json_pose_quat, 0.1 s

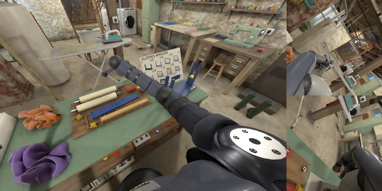R 727 -204 182, 7 -51 -86, 99 -8 12, 24, tips 15 20 124, 15 74 125, 7 43 74, -10 41 66, -21 39 60. L 415 341 290, 67 -72 17, -73 -68 -3, 96, tips 15 12 123, 21 -106 124, 4 -106 125, -13 -107 122, -28 -104 102. Base. Head -26 46. Camera 124 -34 582, 63 -30 -72, -43 -90 0
{"right": {"position": [0.727, -0.204, 0.182], "rotation": [0.218, 0.719, 0.642, -0.149], "gripper": 0.024, "thumb": [0.015, 0.020, 0.124], "index": [0.015, 0.074, 0.125], "middle": [0.007, 0.043, 0.074], "ring": [-0.010, 0.041, 0.066], "little": [-0.021, 0.039, 0.060]}, "left": {"position": [0.415, 0.341, 0.290], "rotation": [0.296, 0.585, -0.266, 0.707], "gripper": 0.096, "thumb": [0.015, 0.012, 0.123], "index": [0.021, -0.106, 0.124], "middle": [0.004, -0.106, 0.125], "ring": [-0.013, -0.107, 0.122], "little": [-0.028, -0.104, 0.102]}, "base": [0.000, 0.000, 0.000], "head": [-0.449, 0.798]}

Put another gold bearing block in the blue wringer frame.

{"right": {"position": [0.724, -0.241, 0.137], "rotation": [0.159, 0.739, 0.639, -0.140], "index": [0.015, 0.073, 0.125], "middle": [0.007, 0.044, 0.074], "ring": [-0.010, 0.040, 0.065]}, "left": {"position": [0.414, 0.340, 0.290], "rotation": [0.295, 0.585, -0.267, 0.707]}}
